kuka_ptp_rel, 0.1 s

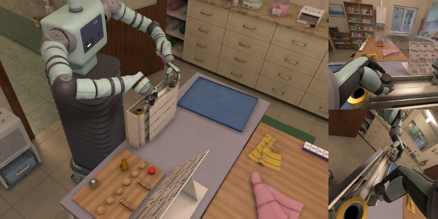R joints 72 66 -78 104 117 -51 -12, 453 -153 1098, -1 -2 -100, 32 95 -2, 12, tips 12 22 104, 13 57 106, 5 37 58. L joints 43 40 -48 107 54 -53 98, 493 15 1099, 0 -74 -67, -100 0 0, 21, tips 13 -15 104, 13 -63 105, 5 -36 62. Torso joints 406. Base. Camera 821 -1034 1968, -23 68 -69, 93 36 4

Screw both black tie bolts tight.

R: PTP_REL {A1 1.30, A2 0.58, A3 -1.92, A4 3.74, A5 -13.44, A6 -0.32, A7 21.21}
R: GRIP(0.0)
R: SET_middle({middle_x 0.0, middle_y 0.1, middle_z -1.9})
L: PTP_REL {A1 -0.01, A2 -0.02, A3 0.00, A4 0.04, A5 -0.04, A6 -0.05, A7 0.05}
